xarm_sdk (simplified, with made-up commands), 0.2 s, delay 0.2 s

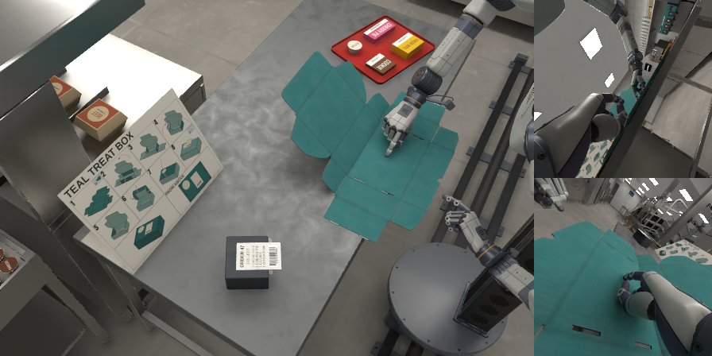R 396 -85 830, 3 25 -97, 17 95 26, 0, tips 33 78 95, 29 115 120, 5 40 64, -10 37 59, -22 37 54. L 166 104 833, 85 -9 -51, -39 55 -74, 0, tips 33 -78 95, 29 -110 122, 6 -40 64, -10 -37 59, -22 -37 55. Base. Camera 229 964 2010, 31 -50 -81, -85 -53 0
right.set_servo_cartesian([395.5, -84.7, 830.3, 165.1, -0.7, 170.1])
right.set_gripper_position(0)
right.move_thumb(33.0, 78.2, 94.8)
right.move_index(29.1, 114.8, 119.6)
right.move_middle(5.5, 39.8, 64.3)
right.move_ring(-9.9, 37.4, 58.7)
right.move_little(-22.1, 37.4, 54.4)
left.set_servo_cartesian([165.8, 104.4, 832.7, -124.6, 25.6, -112.8])
left.set_gripper_position(0)
left.move_thumb(32.6, -77.5, 94.7)
left.move_index(29.3, -109.5, 121.5)
left.move_middle(5.7, -40.1, 63.9)
left.move_ring(-10.0, -37.4, 58.6)
left.move_little(-22.3, -37.5, 54.8)
base.move(0.0, 0.0, 0.0)

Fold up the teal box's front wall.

right.set_servo_cartesian([394.7, -87.3, 822.4, 167.3, -0.4, 170.1])
right.move_thumb(32.8, 78.2, 94.7)
right.move_index(28.1, 94.4, 125.8)
right.move_middle(5.4, 40.1, 64.8)
right.move_ring(-10.0, 37.4, 58.6)
right.move_little(-21.9, 37.4, 54.3)
left.set_servo_cartesian([182.4, 103.0, 780.0, -124.8, 25.2, -112.9])
left.set_gripper_position(5)
left.move_thumb(32.5, -77.7, 94.5)
left.move_index(29.2, -109.2, 121.2)
left.move_middle(5.7, -40.1, 64.4)
left.move_ring(-10.1, -37.4, 58.5)
left.move_little(-22.1, -37.5, 54.7)
base.move(0.0, -0.1, 0.0)
